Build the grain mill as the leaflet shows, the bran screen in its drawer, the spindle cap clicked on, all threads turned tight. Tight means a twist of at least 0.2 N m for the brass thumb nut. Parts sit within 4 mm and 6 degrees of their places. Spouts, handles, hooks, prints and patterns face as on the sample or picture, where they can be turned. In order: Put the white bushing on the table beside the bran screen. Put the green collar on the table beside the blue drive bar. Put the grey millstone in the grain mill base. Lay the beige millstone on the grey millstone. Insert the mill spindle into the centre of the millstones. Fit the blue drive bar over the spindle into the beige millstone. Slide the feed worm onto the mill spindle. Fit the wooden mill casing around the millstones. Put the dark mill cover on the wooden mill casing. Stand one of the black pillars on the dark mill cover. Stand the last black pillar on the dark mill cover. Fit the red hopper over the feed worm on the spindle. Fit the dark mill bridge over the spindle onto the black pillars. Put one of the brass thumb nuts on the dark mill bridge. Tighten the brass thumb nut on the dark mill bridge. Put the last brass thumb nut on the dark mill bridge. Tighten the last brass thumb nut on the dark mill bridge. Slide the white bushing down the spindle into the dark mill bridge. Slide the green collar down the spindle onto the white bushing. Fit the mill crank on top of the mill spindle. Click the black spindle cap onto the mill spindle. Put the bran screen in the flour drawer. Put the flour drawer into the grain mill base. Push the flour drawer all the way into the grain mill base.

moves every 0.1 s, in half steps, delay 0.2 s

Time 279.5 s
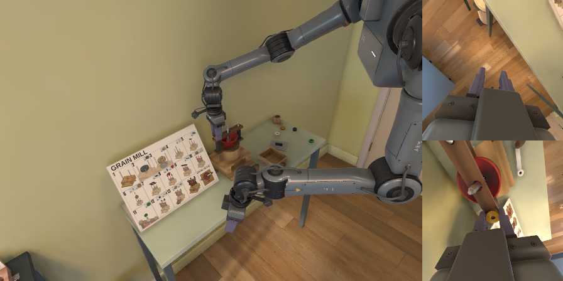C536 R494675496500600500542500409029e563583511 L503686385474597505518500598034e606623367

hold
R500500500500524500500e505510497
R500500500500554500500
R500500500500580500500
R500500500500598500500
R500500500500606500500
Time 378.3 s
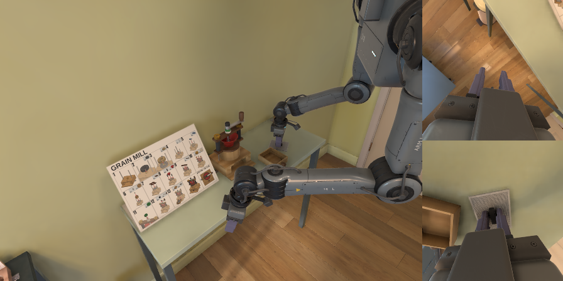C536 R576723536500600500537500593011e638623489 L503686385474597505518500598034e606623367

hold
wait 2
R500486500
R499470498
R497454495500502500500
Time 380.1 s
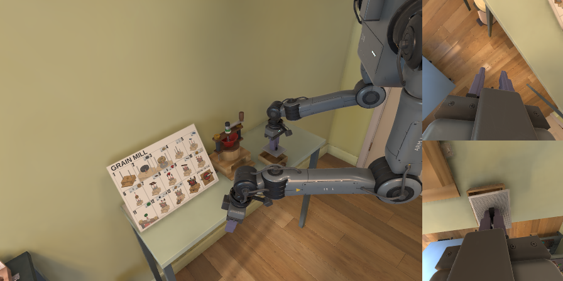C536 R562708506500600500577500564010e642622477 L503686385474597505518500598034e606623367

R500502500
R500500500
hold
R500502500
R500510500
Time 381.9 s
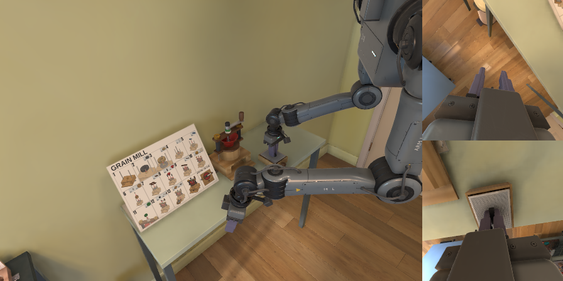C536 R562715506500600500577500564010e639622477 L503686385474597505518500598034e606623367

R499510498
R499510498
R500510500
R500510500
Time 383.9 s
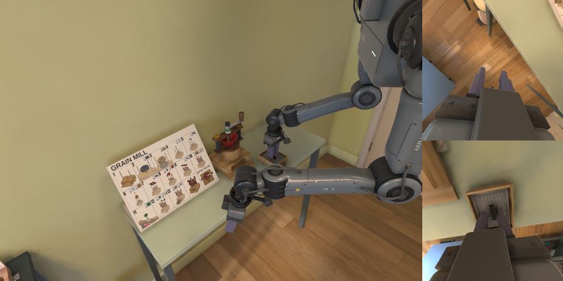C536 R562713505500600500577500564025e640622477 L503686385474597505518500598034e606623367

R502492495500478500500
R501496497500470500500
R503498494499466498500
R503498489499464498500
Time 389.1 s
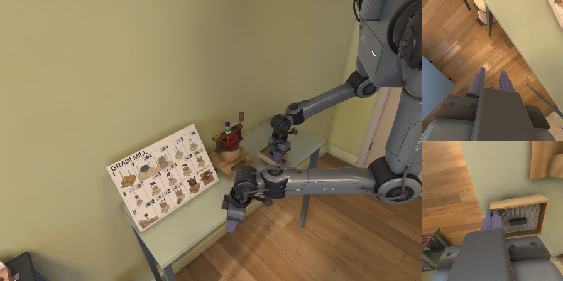C536 R564711490500600500437500577003e646621496 L503686385475597505518500598034e606623367

R418476435
R416486436
R426506438501498502500
R439528442
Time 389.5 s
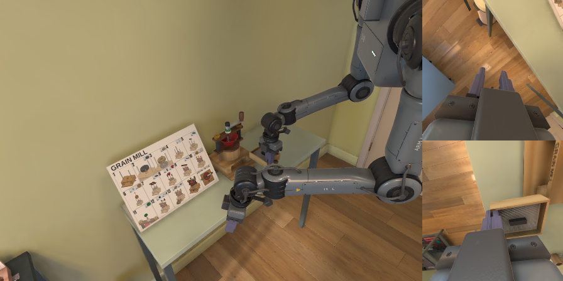C536 R548704477501600500437500577003e630623491 L503686385474597505518500598034e606623367

R453548459
R461558478
R469544501
R476522515
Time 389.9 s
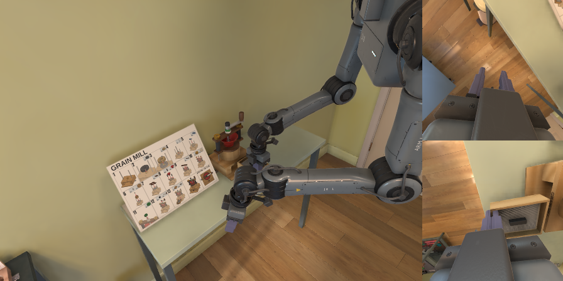C536 R536712466500600500436500577003e613621488 L503686385474597504518500598034e606623367

R487508514
hold
R500500500
hold
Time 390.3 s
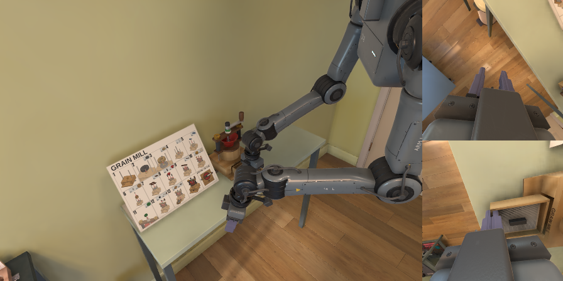C536 R531716468500600500436500577003e609620488 L503686385474597505518500598034e606623367

hold
R497498504
R496500505
R495500507
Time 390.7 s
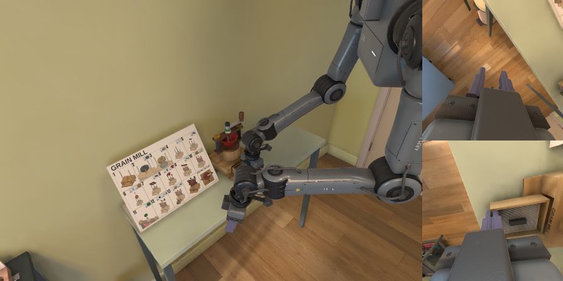C536 R531717468500600500436500577003e609620488 L503686385474597505518500598034e606623367

R493498508
R493498508
R493500508
R493500508
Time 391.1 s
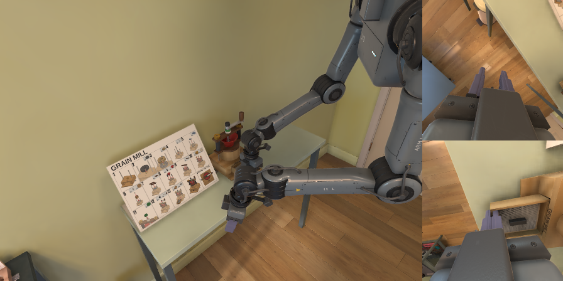C536 R530716470500600500436500577003e608620489 L503686385474597505518500598034e606623367

R493500508
hold
hold
hold
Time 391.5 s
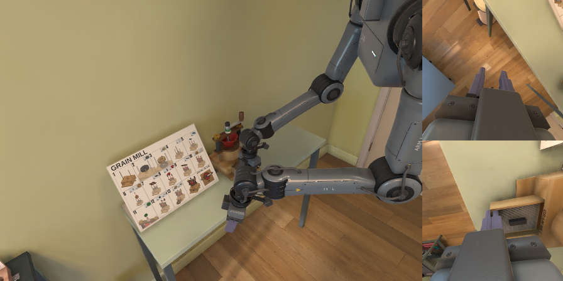C536 R529717471500600500436500577003e606619489 L503686385474597505518500598034e606623367

R491498509
R482498521
R472500533
R469502539
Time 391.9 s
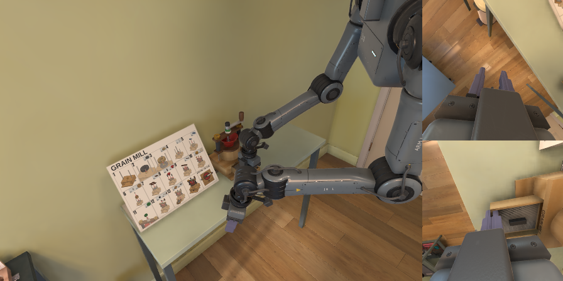C536 R527717473500600500436500577003e604619490 L503686385475597505518500598034e606623367

R472500533
R480498522
R492498511
R497498504
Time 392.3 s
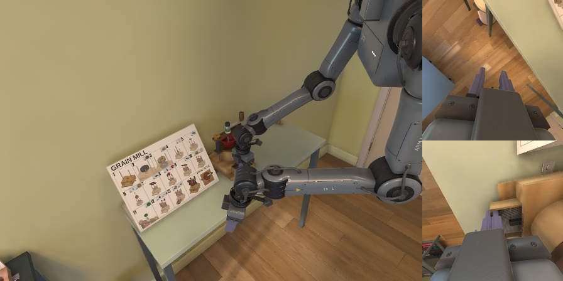C536 R521717480500600500436500577003e598616491 L503686385474597505518500598034e606623367

hold
hold
R500502500500500500517
hold
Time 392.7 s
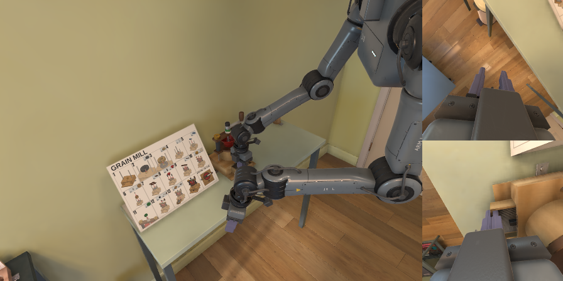C536 R521717481500600500436500577003e598616492 L503686385474597505518500598034e606623367

hold
hold
hold
hold
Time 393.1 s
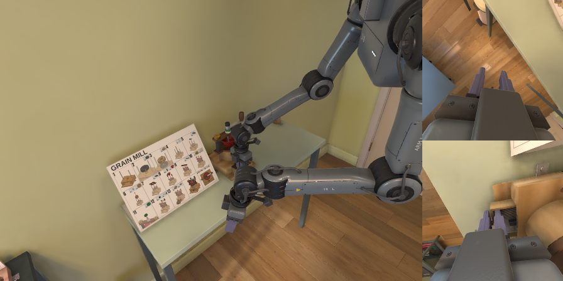C536 R520717481500600500436500577020e597616491 L503686385474597505518500598034e606623367

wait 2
R500486500
R502472499
R515474494
R529482487500500500520
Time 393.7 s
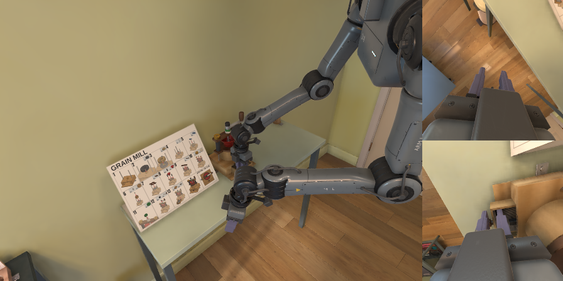C536 R521715481500600500436500577020e600617492 L503686385474597505518500598034e606623367

R549492478
R561498470
R554508473
R534518484
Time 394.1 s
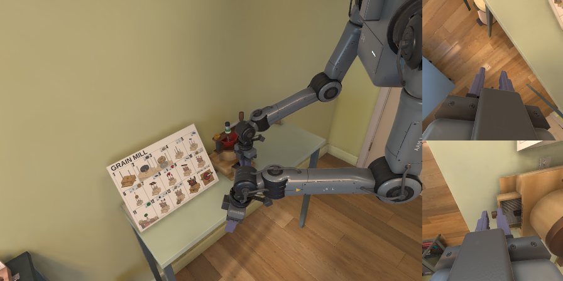C536 R529711477500600500436500577020e612621492 L503686385474597505518500598034e606623367

R514534492
R502544499
R489532513
R477514526
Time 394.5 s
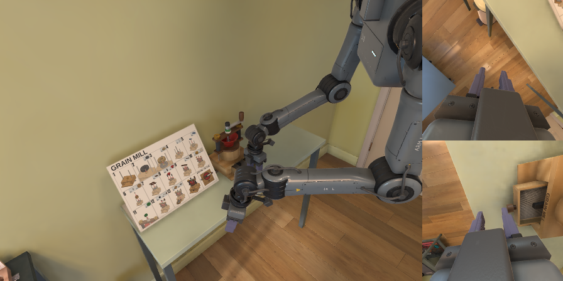C536 R535717474500600500436500577040e613621492 L503686385474597505518500598034e606623367

R468504538
R465502541
R471500536
R479498525
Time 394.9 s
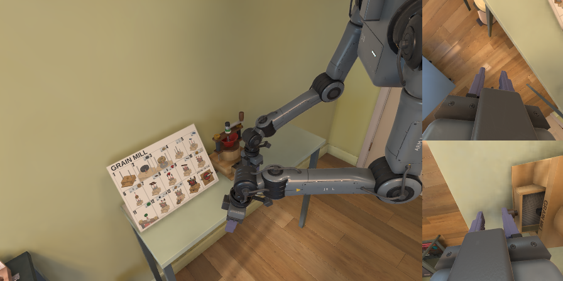C536 R530720480500600500436500577040e605619493 L503686385474597505518500598034e606623367

R486500516
R490500512
R493500508
hold
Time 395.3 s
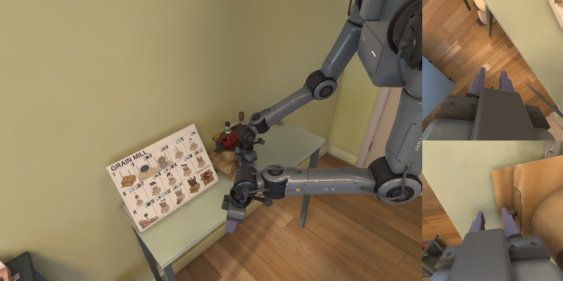C536 R526720485500600500436500577040e601617494 L503686385474597505518500598034e606623367

R499500503500500500500
hold
R500498500
R509494491
R518486479
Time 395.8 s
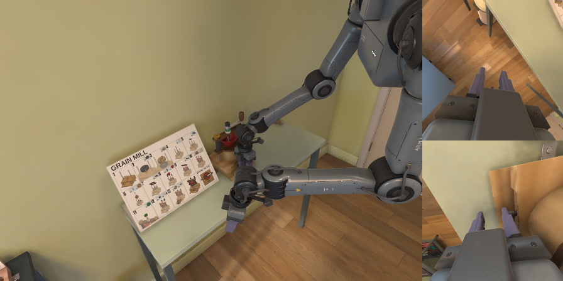C536 R525720486500600500436500577040e601617494 L503686385474597505518500598034e606623367

R529476466
R536464458
R541454453
R538450452
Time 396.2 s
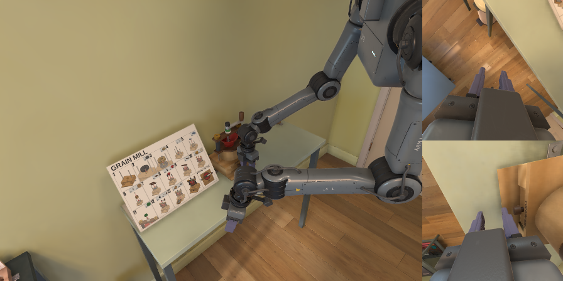C536 R530716480500600500436500577040e611620493 L503686385475597505518500598034e606623367

R529460462
R519474476
R510486490
hold
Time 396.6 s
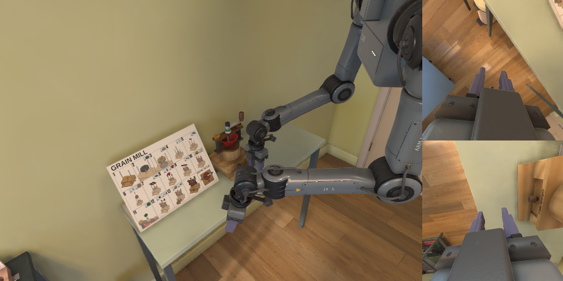C536 R537706471500600500436500577040e621622491 L503686385475597505518500598034e606623367

hold
hold
hold
hold
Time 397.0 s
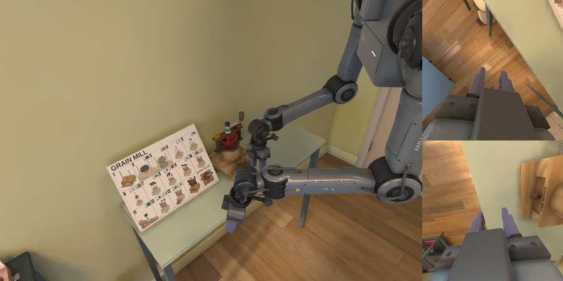C536 R538705471500600500436500577040e621622491 L503686385474597505518500598034e606623367

hold
hold
hold
hold
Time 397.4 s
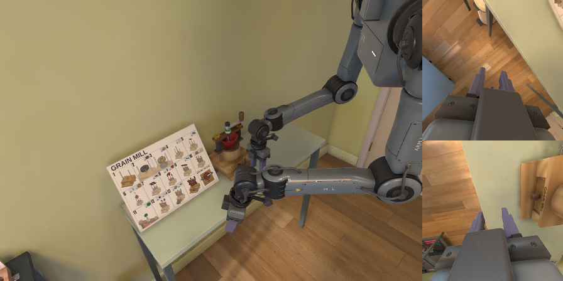C536 R538705471500600500436500577040e621622491 L503686385474597505518500598034e606623367

hold
hold
hold
hold
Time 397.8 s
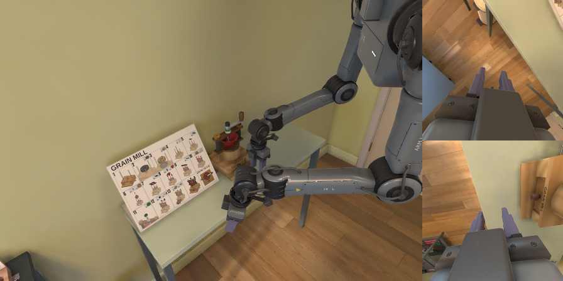C536 R538705471500600500436500577040e621622491 L503686385474597505518500598034e606623367

done
